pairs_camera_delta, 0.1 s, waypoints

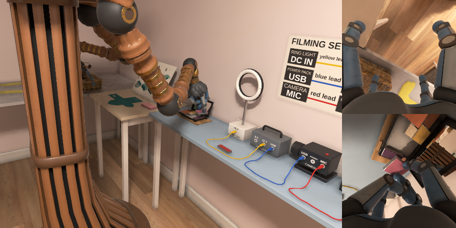R 186 -34 1574, 28 85 44, 89 -40 22, 0, tips 0 34 117, 27 0 181, 0 -5 153, -27 -1 181. L -672 -211 1860, -5 93 35, 44 34 -83, 195, tips 0 110 179, 110 0 179, 0 -110 179, -110 0 179. Camera 599, 5 -93 -35

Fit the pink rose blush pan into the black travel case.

R: position x=-16 y=-4 z=+32 rotation rx=+0.7 ry=-11.5 rz=-4.3 grip=+1 thumb thumb_x=+0 thumb_y=+0 thumb_z=+4 index index_x=-6 index_y=+0 index_z=-2 middle middle_x=+0 middle_y=-5 middle_z=-4 ring ring_x=+6 ring_y=+0 ring_z=-2 | L: position x=+1 y=+0 z=+0 rotation rx=+0.1 ry=+0.0 rz=-0.1
